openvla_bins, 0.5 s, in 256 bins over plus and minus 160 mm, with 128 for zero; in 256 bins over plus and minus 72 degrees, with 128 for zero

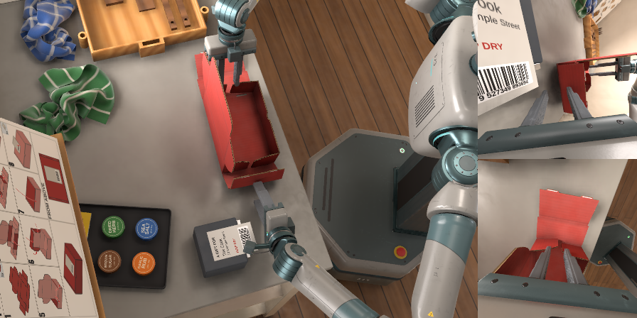R -29 -215 1764, -5 59 81, 95 -21 21, 34. L 53 95 1668, -27 -56 79, -4 -81 -59, 48. Base. Camera 1616, 11 -38 -92

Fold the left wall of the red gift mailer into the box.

128 128 128 128 128 128 71 116 79 137 116 131 125 96 128 128 128
